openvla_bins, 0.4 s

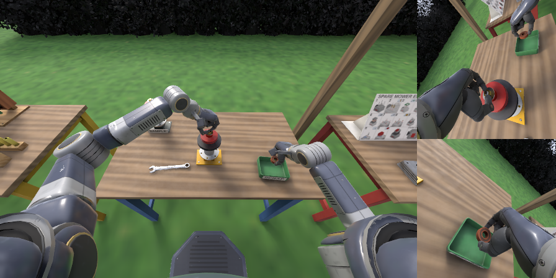R 319 93 661, 0 64 77, 11 -76 64, 21, tips 15 21 124, 14 69 125, 6 45 63, -10 43 56, -22 41 51. L 2 -32 630, 0 64 77, -83 43 -36, 4, tips 19 -33 107, 18 -60 109, 7 -43 65, -10 -41 57, -21 -41 53. Base. Head 0 50. Camera 1473, 0 -64 -77

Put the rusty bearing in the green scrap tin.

128 128 128 128 128 128 15 127 128 128 128 127 127 128 128 128 128 128 128 128 128 128 129 128 128 129 173 183 0 128 128 128 128 128 128 128 127 127 127 127 127 128 127 127 128 128 128 128 128
